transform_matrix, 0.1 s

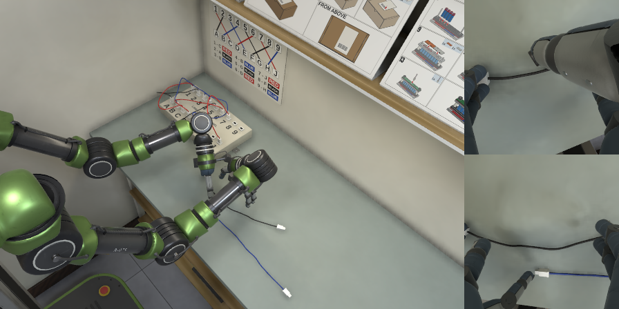R 651 -156 58, -1 14 -99, 7 -99 -14, 122, tips 0 -70 146, 12 69 147, -12 69 146. L 601 -66 28, -6 -11 -99, -51 -85 13, 123, tips 0 70 146, 12 -70 146, -12 -69 146. Base. Camera 91 -786 1218, 43 49 -76, 76 -65 0
right matrix: 0.997 0.071 -0.011 0.651 0.072 -0.988 0.139 -0.156 -0.001 -0.140 -0.990 0.058; gripper: 0.122; thumb: 0.000 -0.070 0.146; index: 0.012 0.069 0.147; middle: -0.012 0.069 0.146
left matrix: 0.859 -0.508 -0.064 0.601 -0.512 -0.852 -0.113 -0.066 0.003 0.130 -0.992 0.028; gripper: 0.123; thumb: 0.000 0.070 0.146; index: 0.012 -0.070 0.146; middle: -0.012 -0.069 0.146
base: 0.000 0.000 0.000

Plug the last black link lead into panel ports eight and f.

right matrix: 0.997 0.071 -0.011 0.651 0.072 -0.988 0.140 -0.156 -0.001 -0.140 -0.990 0.058; gripper: 0.123
left matrix: 0.859 -0.507 -0.076 0.598 -0.512 -0.850 -0.122 -0.065 -0.003 0.144 -0.990 0.012; gripper: 0.121; thumb: 0.000 0.069 0.146; index: 0.012 -0.067 0.147; middle: -0.012 -0.068 0.147
